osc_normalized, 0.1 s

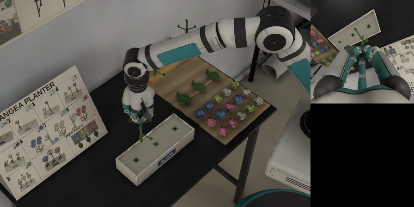R 601 237 254, -2 -1 -100, 99 -12 -2, 2, tips 0 -9 146, 9 -3 147, 6 7 147, -5 8 147, -9 -3 147. Base. Camera 37 1121 1545, 32 -56 -76, -87 -49 0

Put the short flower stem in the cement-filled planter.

[-0.007, 0.075, -0.061, 0.000, 0.000, 0.000, 1.00, 0.000, 0.000, 0.000, 0.000, 0.000, 0.000, 0.000, 0.000, 0.000, 0.000, 0.000, 0.000, 0.000, 0.000, 0.000, 0.000, 0.000, 0.000]
